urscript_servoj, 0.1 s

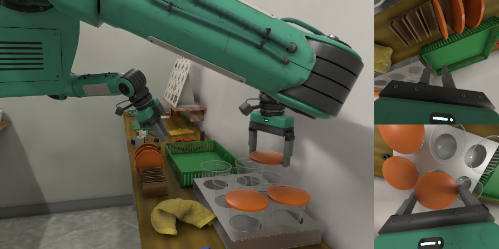R joints 64 26 -79 82 67 -85 46, 634 -118 172, 1 1 -100, -14 99 1, 102. L joints 23 50 -55 129 23 -79 17, 466 202 177, 48 -9 -87, 66 69 29, 26. Torso joints 818. Base. Camera 45 -685 452, 49 84 -23, 87 -50 0
servoj([1.1161, 0.4590, -1.3873, 1.4358, 1.1696, -1.4795, 0.8108]) # right
rq_move(19) # right
servoj([0.4024, 0.8695, -0.9553, 2.2593, 0.4053, -1.3702, 0.3016]) # left
rq_move(195) # left
set_torso([0.818])
set_base([0.000, 0.000, 0.0000])

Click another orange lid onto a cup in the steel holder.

servoj([1.1165, 0.4586, -1.3870, 1.4343, 1.1700, -1.4797, 0.8097]) # right
rq_move(42) # right
servoj([0.4074, 0.8610, -0.9162, 2.2389, 0.5107, -1.4597, 0.3671]) # left
set_base([0.000, 0.000, -0.0001])
